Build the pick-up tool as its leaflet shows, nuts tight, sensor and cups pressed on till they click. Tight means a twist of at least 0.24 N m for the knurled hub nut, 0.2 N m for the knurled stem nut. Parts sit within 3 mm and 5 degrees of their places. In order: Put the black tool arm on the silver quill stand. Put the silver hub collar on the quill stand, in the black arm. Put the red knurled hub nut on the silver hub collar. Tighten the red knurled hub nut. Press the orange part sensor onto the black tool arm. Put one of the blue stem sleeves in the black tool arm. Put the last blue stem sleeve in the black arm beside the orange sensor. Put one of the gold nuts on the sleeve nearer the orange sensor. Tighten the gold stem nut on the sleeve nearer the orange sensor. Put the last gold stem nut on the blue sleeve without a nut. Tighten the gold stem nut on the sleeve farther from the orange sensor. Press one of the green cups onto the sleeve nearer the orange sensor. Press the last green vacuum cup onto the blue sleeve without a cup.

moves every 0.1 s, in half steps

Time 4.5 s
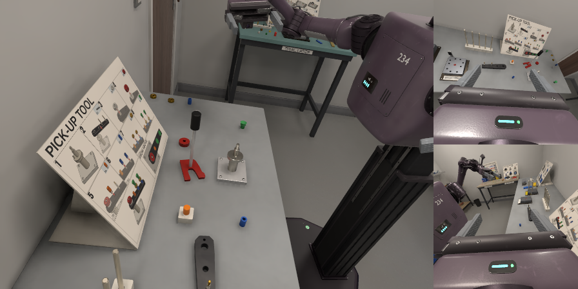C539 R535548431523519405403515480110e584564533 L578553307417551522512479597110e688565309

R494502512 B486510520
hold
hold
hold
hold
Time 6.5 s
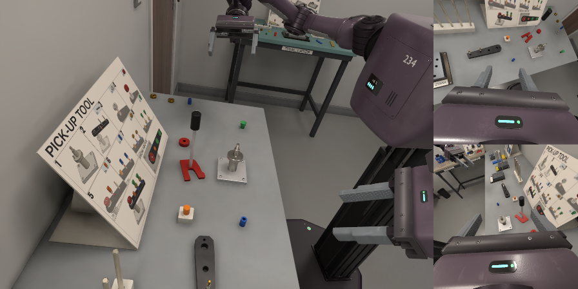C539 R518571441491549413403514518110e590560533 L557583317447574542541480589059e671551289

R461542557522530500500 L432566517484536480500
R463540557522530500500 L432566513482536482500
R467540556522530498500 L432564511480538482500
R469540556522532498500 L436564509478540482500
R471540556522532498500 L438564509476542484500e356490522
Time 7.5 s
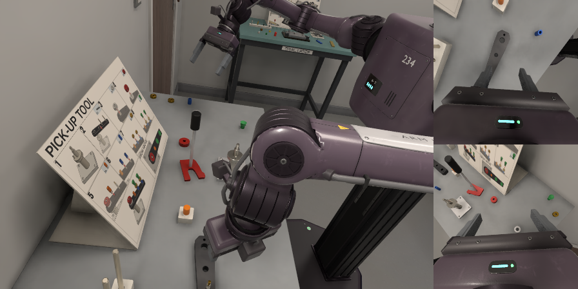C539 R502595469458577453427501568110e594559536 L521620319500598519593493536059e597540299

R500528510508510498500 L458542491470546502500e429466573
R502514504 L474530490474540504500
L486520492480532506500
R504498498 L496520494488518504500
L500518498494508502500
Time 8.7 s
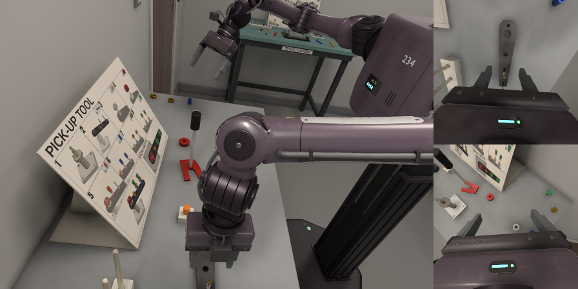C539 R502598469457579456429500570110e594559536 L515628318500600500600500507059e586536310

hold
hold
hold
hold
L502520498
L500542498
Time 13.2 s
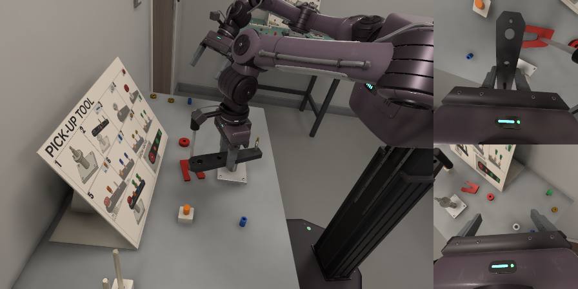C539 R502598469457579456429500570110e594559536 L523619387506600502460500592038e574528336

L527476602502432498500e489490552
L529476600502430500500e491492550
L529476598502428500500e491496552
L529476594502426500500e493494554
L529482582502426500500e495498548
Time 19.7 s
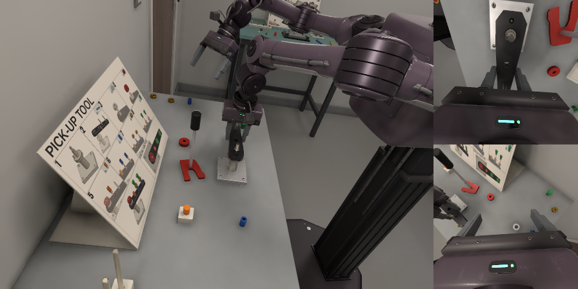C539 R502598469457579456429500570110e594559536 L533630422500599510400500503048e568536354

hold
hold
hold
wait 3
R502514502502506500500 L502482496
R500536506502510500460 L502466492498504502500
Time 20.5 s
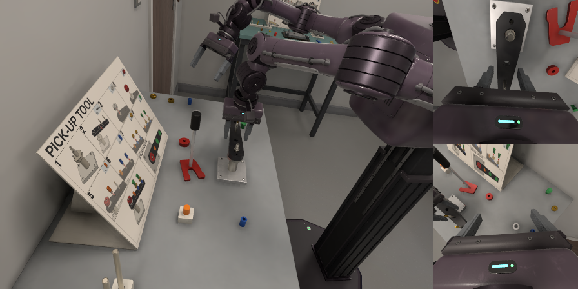C539 R502601470456579458431500572110e595559536 L532627422500599510400500503052e568535353

R498556512502512498460 L500460474494510502500
R498572518502516498460 L495460450488516500500
R494582524502520498460 L489460424484522502500
R494584530502522498460 L487462406482524502500
R494578532502522500474 L484464396482524502500e518460474
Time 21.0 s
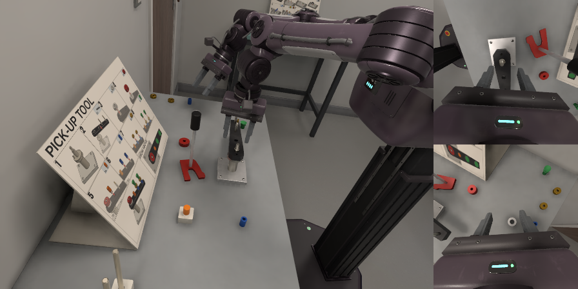C539 R500622477451581467445500583053e598563537 L529617404499600497402500522052e571526349

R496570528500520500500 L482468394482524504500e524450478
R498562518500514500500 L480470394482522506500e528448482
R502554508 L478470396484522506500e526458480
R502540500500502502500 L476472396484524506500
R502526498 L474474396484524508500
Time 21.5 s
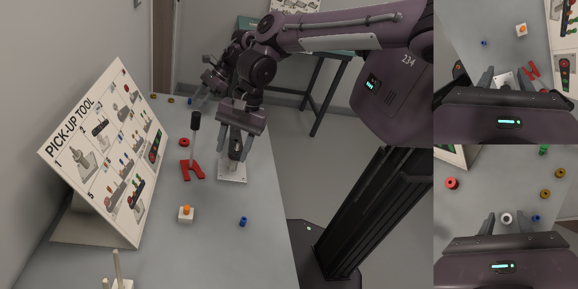C539 R499637480448581471452500588048e599567537 L523609375491598482410499544052e579513340

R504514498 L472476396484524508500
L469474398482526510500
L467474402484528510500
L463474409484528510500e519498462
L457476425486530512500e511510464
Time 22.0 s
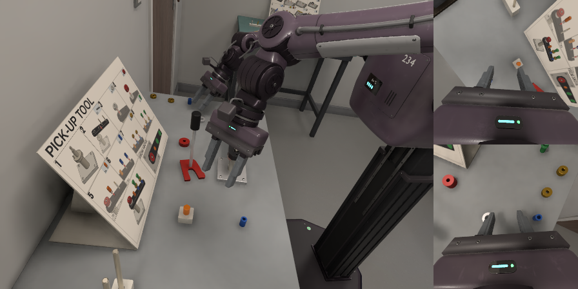C539 R499638480448581471452500588048e599567537 L513602349476593472425500566052e586509329

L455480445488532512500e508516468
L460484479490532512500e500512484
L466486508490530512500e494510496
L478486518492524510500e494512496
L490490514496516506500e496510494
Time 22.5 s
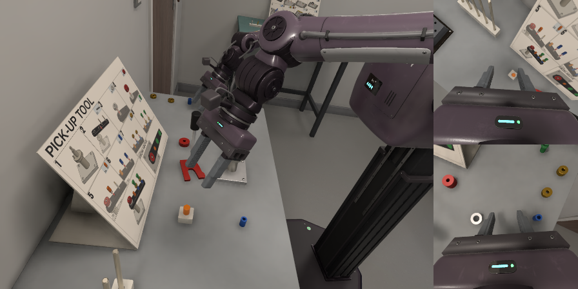C539 R499639481448581471452500588048e599567537 L503598346460588473445500583052e587512323

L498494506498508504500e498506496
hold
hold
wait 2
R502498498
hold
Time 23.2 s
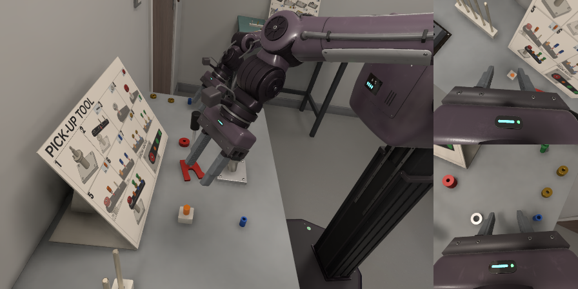C539 R499639480448581471452500588048e599567537 L503598347458587473446500584052e587512323

R500498496
hold
hold
hold
R506496484
R509496464500498502500
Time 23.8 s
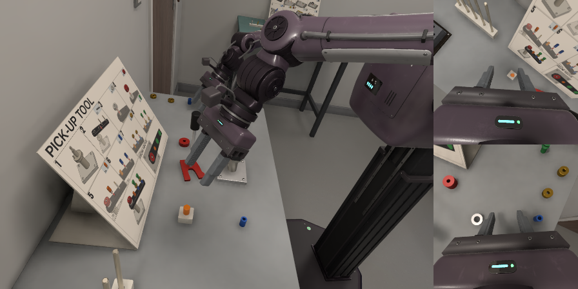C539 R499638479448581471452500588048e599568537 L503598347458587473446500584052e588512323

R513496446
R521494436500498502500
R525488438
R527484452502498500500
R526488468502498498500
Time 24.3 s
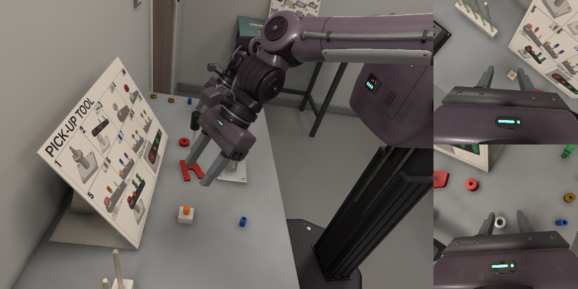C539 R504636464448580471450499587048e596570535 L503598347458587473446500584052e588512323

R522496480500498496500
R514508492
R506516496
R504512500
R502502500
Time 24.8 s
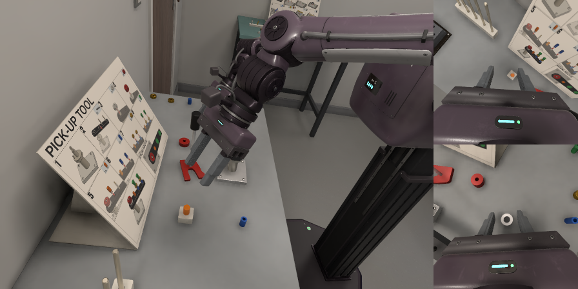C539 R507639461449581470450500586048e596571534 L503598347458587473446500584052e587512323

R502498500502500500500
hold
hold
R502510498
R504522498
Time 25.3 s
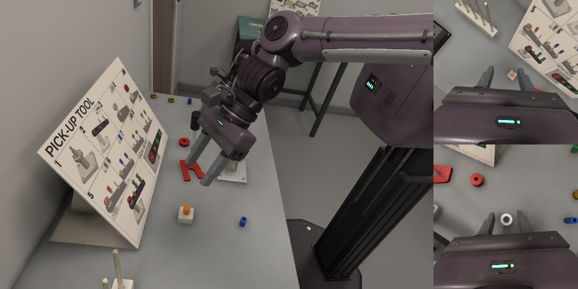C539 R507639461450581471450500586048e595571534 L503598347458587473446500584052e587512323

R504526500
R502522500498500500500
R502518498
R502512498
hold
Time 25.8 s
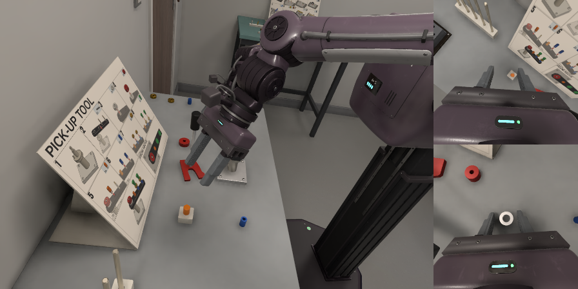C539 R507646461450581470450500586048e596573533 L503598347458587473446500584052e587512323

R502500500
R502498500500500500460
R502498500500500500460
R502496498500500502460
R502498498
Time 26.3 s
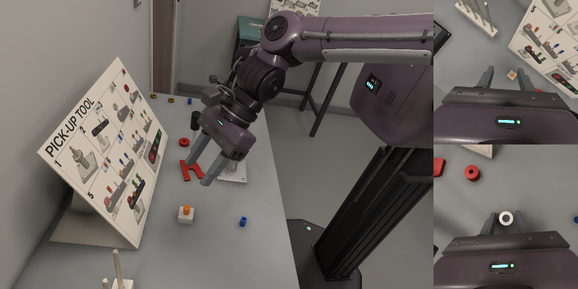C539 R507646461449581470449500586036e596573534 L503598347458587473446500584052e588512323

R502498498502500500460
R502498500502500500469
R502498500500500500500
hold
hold
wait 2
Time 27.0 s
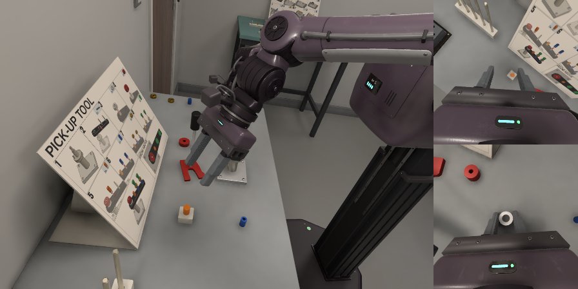C539 R507646462450581471450500586031e596573534 L503598347458587473446500584052e587512323

R502478498500498500500
R502456492500496500500
R506444472502490496500
R509442448506484492500
R513446428508482490500
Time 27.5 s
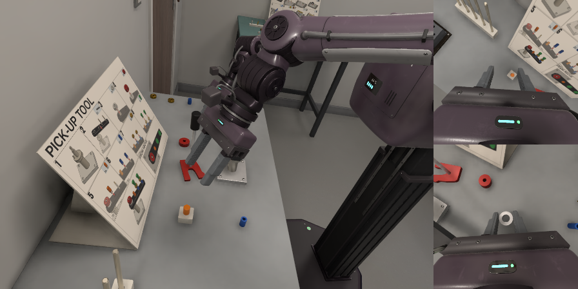C539 R508635456454583468443500582031e592572532 L503598347458587473446500584052e587512323

R521456414508482490500
R531462408508482492500e435502449
R539466407506482494500
R543464411502484498500
R549464413498484500500
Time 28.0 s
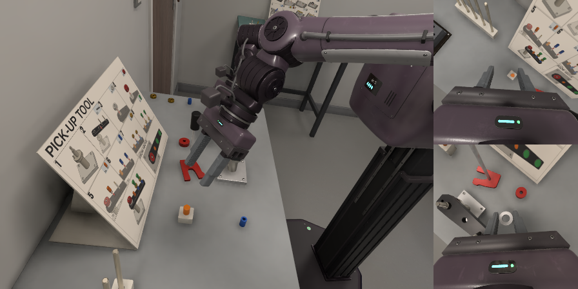C539 R516624431465587466430500572031e576573519 L503598347458587473446500584052e588512323

R553464417496484504500e470492470
R555462423494482506500e474482476
R555464433492484506500e482490480
R551472443490486506500e490500484
R543480455492486504500
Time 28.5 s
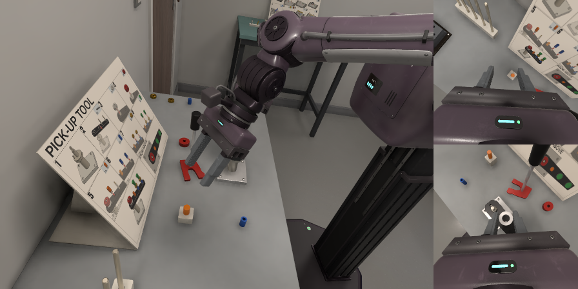C539 R530615411466583456420500560031e570570513 L503598347458587474446500584052e587512323

R534488470494488504500
R520502482496492502500
R510516494498496500500
R504512498
hold
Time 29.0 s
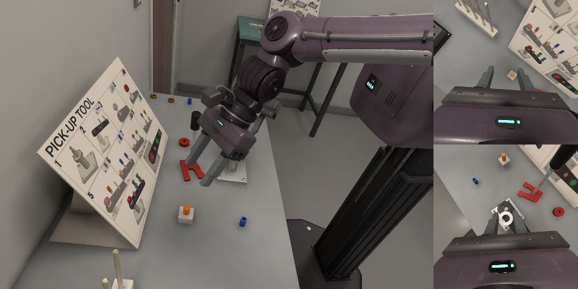C539 R535616407468581451416500555031e571572512 L503598347458587474446500584052e588512323

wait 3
R502498502
hold
R502500502
hold
hold
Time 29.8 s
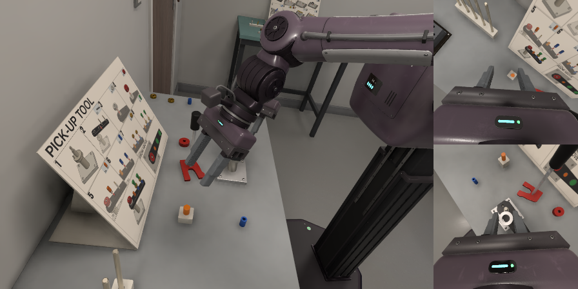C539 R535616407468581451417500555031e571572512 L503598347458587474446500584052e587512323

hold
R502498498
R498498494
R496498492
R496498490
R496498492
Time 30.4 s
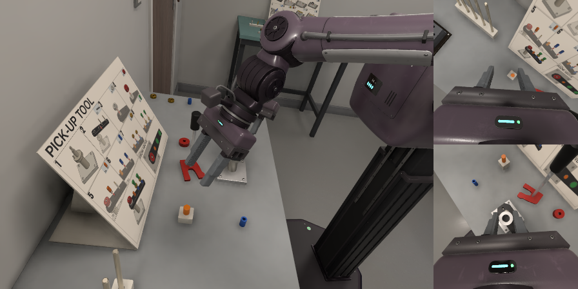C539 R533616405468581451417500555031e570573511 L503598347458587474446500584052e587512323

R496498492
R496500492
R496500492
R496500490
R496500490
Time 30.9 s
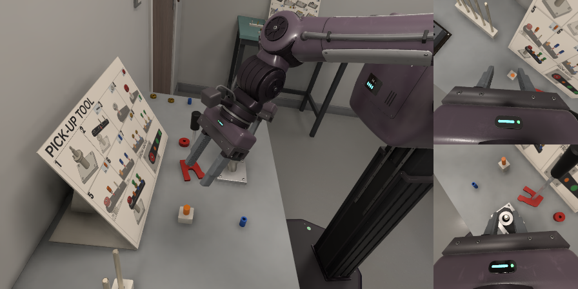C539 R532617403468581451416500555031e568573508 L503598347458587474446500584052e587512323

R498500494
R500498496
R500500498
R502504500
R504508502
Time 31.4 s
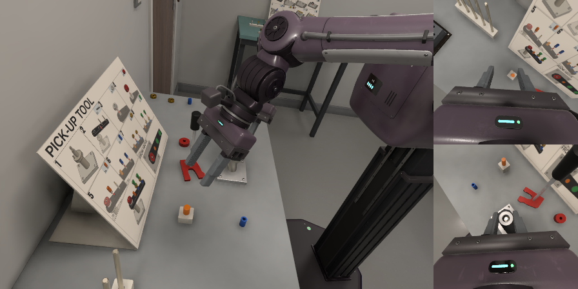C539 R531618402468581451417500555031e568573507 L503598347458587474446500584052e588512323

R502508502
R502508500
R502508500
R502508500
R502508500
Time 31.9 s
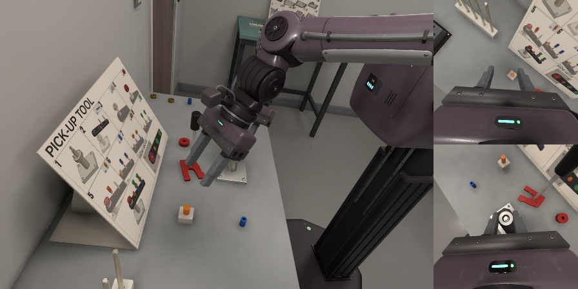C539 R531620402468581451416500555031e569574508 L503598347458587474446500584052e588512323

R502508500
R502508502
R502508502
R502508500
R502508500
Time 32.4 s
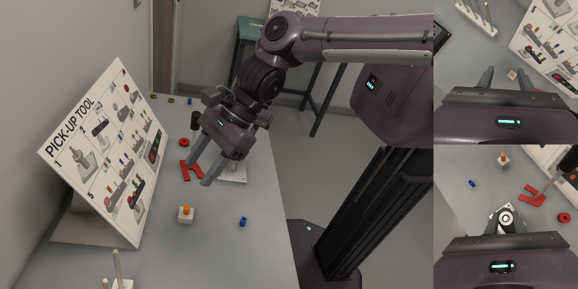C539 R531623402468581451416500555031e569576508 L503598347458587474446500584052e588512323

R504510500
R504506500
R502502500
hold
hold
R502500502500500500514
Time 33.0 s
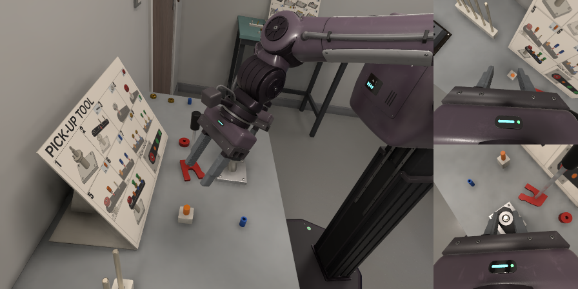C539 R531624402468581451417500555031e570576508 L503598347458587474446500584052e587512323

R502496502500500500513
hold
hold
hold
hold
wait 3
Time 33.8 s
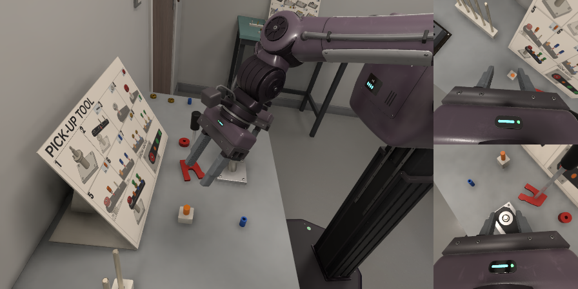C539 R531624402468581451417500555044e570576508 L503598347458587474446500584052e588512323

R502480500502498500500
R500460498506498498500
R488462494512494494500
R474476492516490490508e461458453
R450496503522488488500e459434453
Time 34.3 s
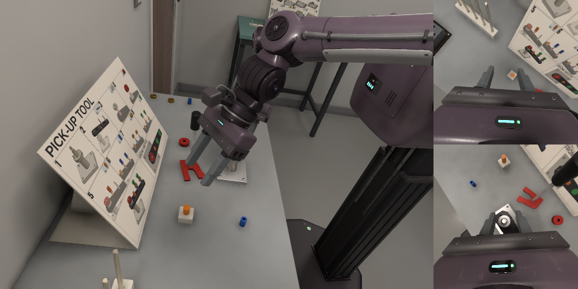C539 R528617401474586456414500551044e563569502 L503598347458587474446500584052e588512323

R428514521528486486500e461416449
R421522541528484486500e469416448
R423524557528484488500e477422448
R427524569526484490500e483432448
R431524575526484492500e487444438
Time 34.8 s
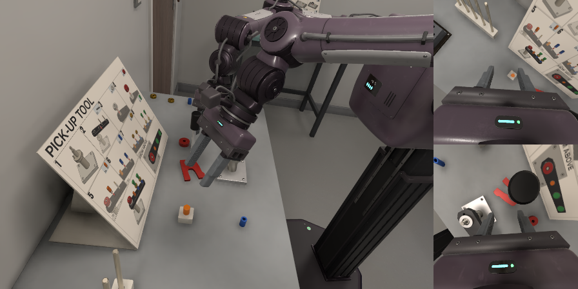C539 R507623413491597478407500537052e556548488 L503598347458587474446500584052e588512323

R439530577526484492500e489460428
R445536575524484494500e493482426
R459540559520486496500e493506430
R475546540518490496500
R492544522512494498500
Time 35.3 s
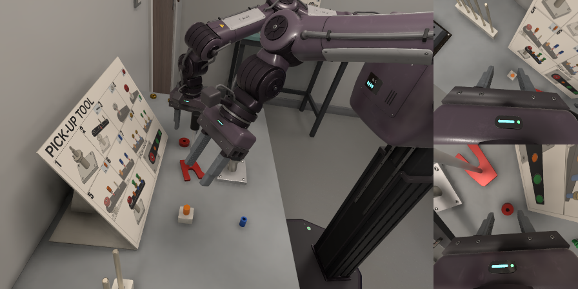C539 R493634430500600498403500524052e554544471 L503598347458587474446500584052e587511323

R502534508
R504516504502498502500
hold
R506500500500500500500
hold
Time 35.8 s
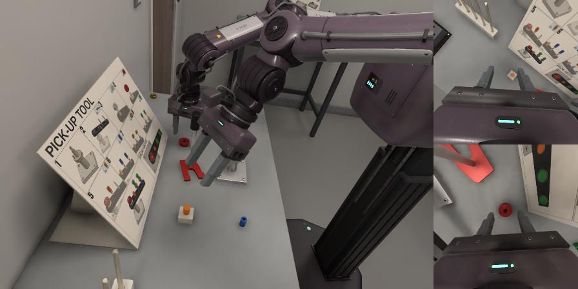C539 R492639431500600500403500522052e554547468 L503598347458587474446500584052e587511323

hold
hold
hold
R506498504
hold
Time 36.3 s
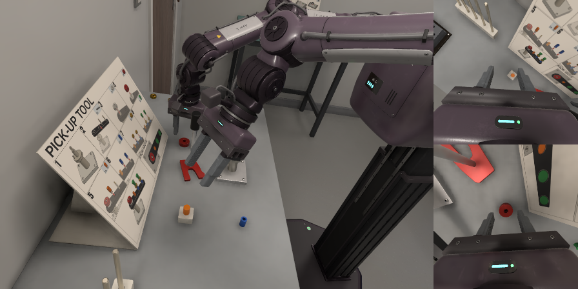C539 R493639431500600500403500522052e554547469 L503598347458587474446500584052e587512323

hold
hold
R504512502
R504526502
R504530502
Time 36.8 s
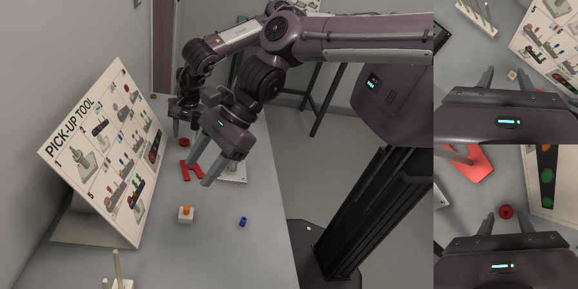C539 R493643431500600500403500522052e554549468 L503598347458587474446500584052e587512323

R504526504
R504522504
R504514502
R504506500
hold
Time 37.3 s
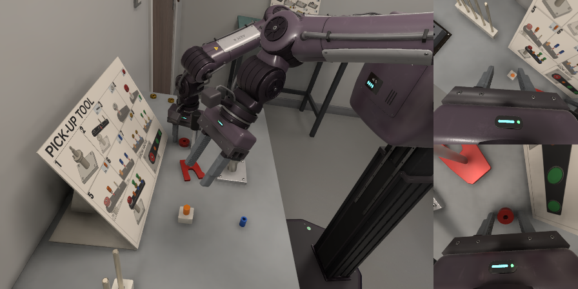C539 R492647431500600500403500522052e554552467 L503598347458587474446500584052e587511323

hold
R506498502500500500460
R506498502500500500460
R504498502500500500460
hold
R504498502500500500460
hold
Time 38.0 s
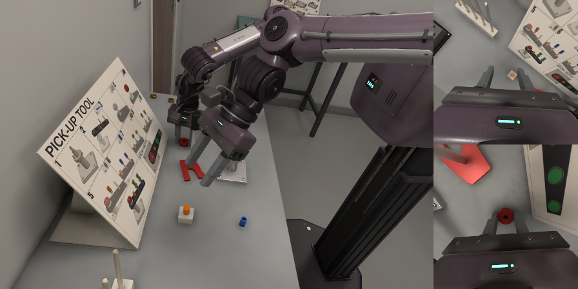C539 R492647431500600500403500522035e554552466 L503598347458587474446500584052e587511323

hold
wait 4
R506480502
R506456502500496500500
R506432504498488500500
R506416504498482500500
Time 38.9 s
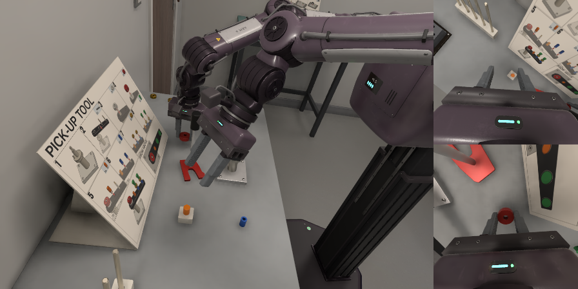C539 R493639431500600500402500518035e554546470 L503598347458587474446500584052e587511323

R510410502496476500500
R518412498494470500500e508444516
R534428488492460500500e512442520
R550448475492452498500
R565468463494444498500
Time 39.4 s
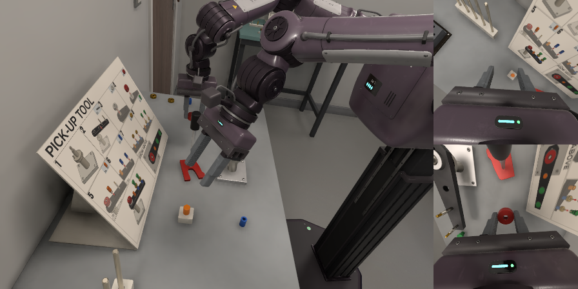C539 R499618428500600494401499484035e557531478 L503598347458587474446500584052e588512323

R577482451498438498500
R579490443502432500500
R577490441506432502500
R571492443506436504500
R561494449504442506500
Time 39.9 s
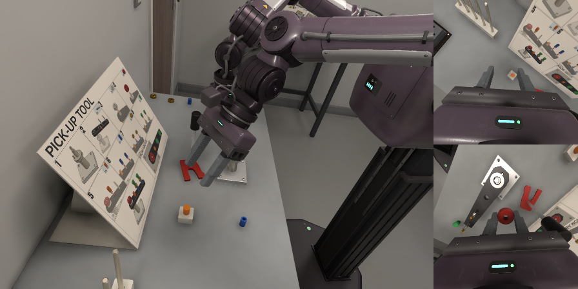C539 R520615413502600498430500429035e559523474 L503598346458587474446500584052e588512323

R547498463504452504500
R534506476502464502500
R518514488500478502500
R506518498500490500500
R502512502
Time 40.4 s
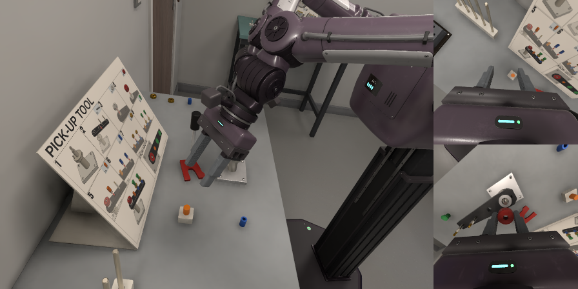C539 R527617406500600500454500411035e560522469 L503598346458587474446500584052e588512323

hold
L504498502
hold
R504498500
R508498498
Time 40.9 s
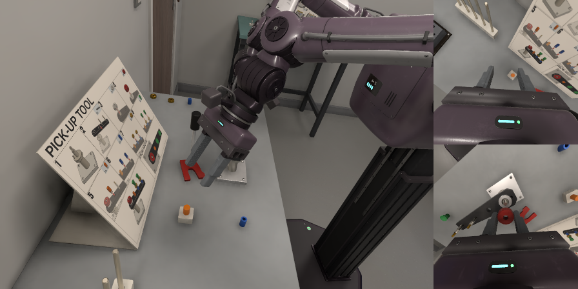C539 R527618406500600500454500411035e559522469 L503598347458587474446500584052e588512323

R510498498
R512498498500500502500
R512498496
R512500496
R512500496
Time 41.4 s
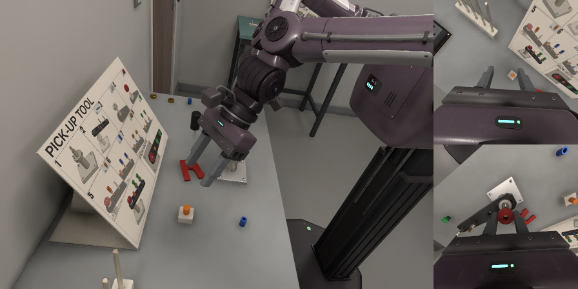C539 R530618405500600500454500411035e559522469 L503598347458587474446500584052e588512323

R512500496
R512500498
R512500498
R510500498
R508500498
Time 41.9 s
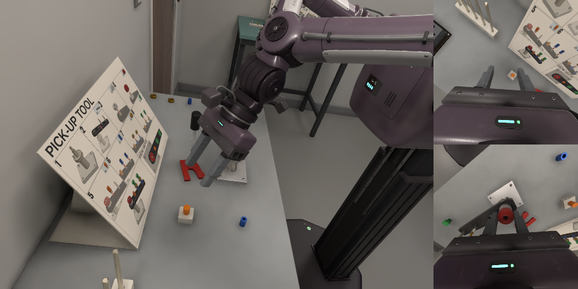C539 R532618403500600500454500411035e559522469 L503598347458587474446500584052e588512323

hold
R504504502
R502508502
R502510502
R502510502
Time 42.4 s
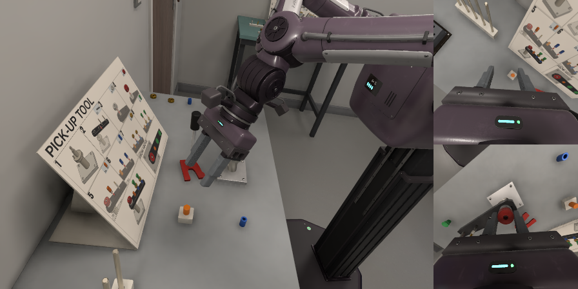C539 R532620403499600500454500411035e559523468 L503598347458587474446500584052e588512323

R504512500
R504508500
R504504500
hold
hold
